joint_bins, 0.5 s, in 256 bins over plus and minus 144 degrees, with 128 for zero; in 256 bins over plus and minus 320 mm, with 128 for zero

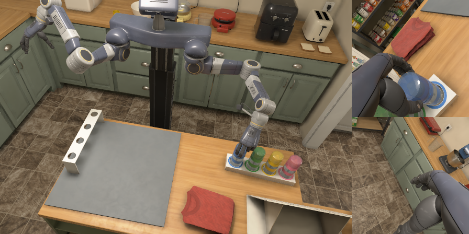R joints 17 113 50 94 -83 -109 -58, 257 -545 406, 0 0 -100, 58 -82 0, 96, tips 15 -12 123, 21 106 124, 4 106 125, -13 107 122, -28 104 102. L joints 92 88 -85 78 108 -64 -38, 448 508 150, 0 0 -100, -94 35 0, 50, tips 15 -13 124, 24 -79 125, 6 -79 125, -10 -43 56, -22 -42 51. Torso joints 608. Base. Camera 1207 254 1113, -68 -7 -73, -17 98 7

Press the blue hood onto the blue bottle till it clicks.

128 128 128 128 128 128 128 255 128 128 128 128 128 128 128 128 128 128 128 128 128 128 128 128 127 127 128 127 129 127 92 129 120 124 128 132 127 128 132 127 128 128 128 128 128 128 128 128 128 128
